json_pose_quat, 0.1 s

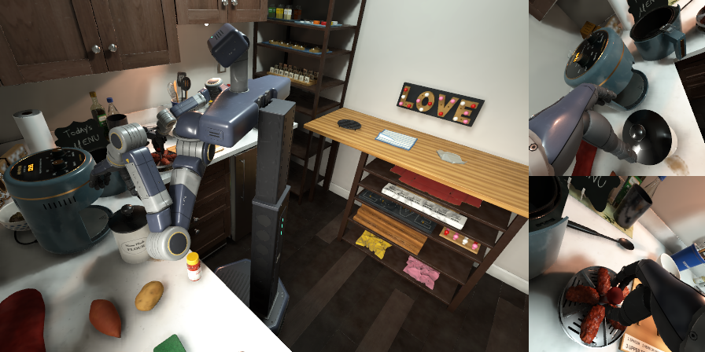R 554 -125 101, -1 -1 -100, 91 -42 0, 33, tips 15 22 125, 24 71 126, 6 70 125, -10 41 64, -22 40 57. L 270 372 281, 0 0 -100, -100 0 0, 96, tips 15 12 123, 21 -106 124, 4 -106 125, -13 -107 122, -28 -104 102. Base. Camera -386 853 818, 28 -78 -56, -93 -37 5
{"right": {"position": [0.554, -0.125, 0.101], "rotation": [0.001, 0.842, 0.540, -0.006], "gripper": 0.033, "thumb": [0.015, 0.022, 0.125], "index": [0.024, 0.071, 0.126], "middle": [0.006, 0.070, 0.125], "ring": [-0.010, 0.041, 0.064], "little": [-0.022, 0.040, 0.057]}, "left": {"position": [0.270, 0.372, 0.281], "rotation": [0.001, 0.707, -0.707, 0.000], "gripper": 0.096, "thumb": [0.015, 0.012, 0.123], "index": [0.021, -0.106, 0.124], "middle": [0.004, -0.106, 0.125], "ring": [-0.013, -0.107, 0.122], "little": [-0.028, -0.104, 0.102]}, "base": [0.000, 0.000, 0.000]}

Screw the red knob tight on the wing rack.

{"right": {"position": [0.554, -0.126, 0.102], "rotation": [-0.001, 0.708, 0.706, -0.003], "ring": [-0.010, 0.041, 0.065], "little": [-0.021, 0.040, 0.058]}, "left": {"position": [0.270, 0.373, 0.281]}}
